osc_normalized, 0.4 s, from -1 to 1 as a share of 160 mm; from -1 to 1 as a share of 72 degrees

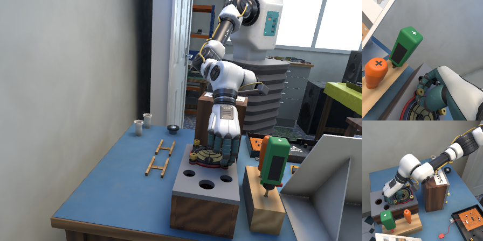R 486 -627 138, 0 0 -100, 80 -60 0, 11, tips 15 34 124, 24 59 125, 6 59 125, -10 40 66, -21 39 60. Base. Camera 879 -1057 456, -76 54 -36, 55 83 7

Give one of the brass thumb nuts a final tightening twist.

[0.001, -0.003, -0.002, 0.000, 0.001, -0.025, 1.00, 0.014, 0.125, -0.046, -0.011, -0.057, -0.020, -0.004, -0.059, -0.028, -0.001, -0.004, -0.014, -0.001, 0.001, -0.016, 0.000, 0.000, 0.000]
